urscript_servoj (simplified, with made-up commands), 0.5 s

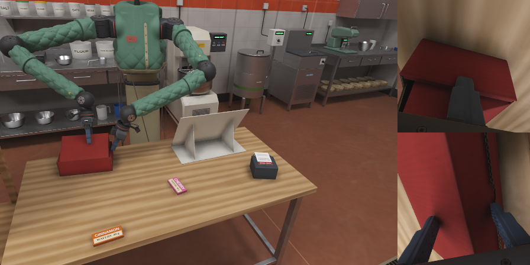R joints 81 52 -110 109 52 -55 -23, 760 -257 123, 38 4 -93, -92 -10 -38, 71. L joints 74 19 -101 84 83 -48 -17, 797 -138 93, 6 -43 -90, 99 13 0, 0. Torso joints 849. Base. Camera 1998 66 841, -86 18 -48, 17 98 6
right: servoj([1.4116, 0.9062, -1.9200, 1.9098, 0.9042, -0.9674, -0.4080])
right: rq_move(91)
left: servoj([1.2885, 0.3291, -1.7656, 1.4657, 1.4496, -0.8291, -0.3020])
left: rq_move(255)
set_torso([0.849])
set_base([0.000, 0.000, 0.0000])

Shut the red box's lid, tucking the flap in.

right: servoj([1.4459, 0.8292, -1.9405, 1.7748, 1.3135, -1.0966, -0.6491])
right: rq_move(93)
left: servoj([1.2868, 0.3255, -1.7706, 1.4604, 1.4451, -0.8316, -0.2988])
set_base([0.000, 0.000, -0.0008])
